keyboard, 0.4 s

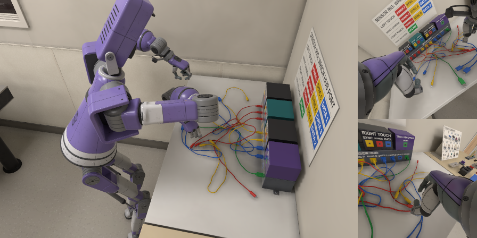R 60 951 892, 29 95 14, 44 0 -90, 14, tips 17 26 106, 17 67 108, 6 43 74, -10 40 66. L 3 852 1195, 17 98 -7, -92 19 33, 7, tips 17 -31 106, 18 -63 108, 6 -43 74, -10 -40 66. Base. Camera 1041, -2 69 72, 100 3 0

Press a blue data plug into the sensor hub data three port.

R> a54 f14 w65 q26
